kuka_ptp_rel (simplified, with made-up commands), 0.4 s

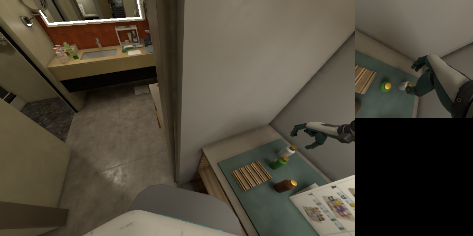R joints 16 62 92 75 -74 -21, 467 -503 230, -3 0 -100, 92 39 -3, 55, tips 15 12 124, 24 82 125, 7 82 125, -10 40 66, -21 40 59. Torso joints 437. Base. Camera 69 9 718, 65 13 -75, 20 -98 0

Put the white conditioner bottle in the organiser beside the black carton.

PTP_REL {A1 8.89, A2 -7.96, A3 -15.34, A4 -2.77, A5 -3.21, A6 -16.99}
GRIP(43.3)
SET_thumb({thumb_x 0.0, thumb_y 6.5, thumb_z 0.1})
SET_index({index_x 0.0, index_y -6.1, index_z 0.0})
SET_middle({middle_x 0.0, middle_y -7.0, middle_z 0.0})
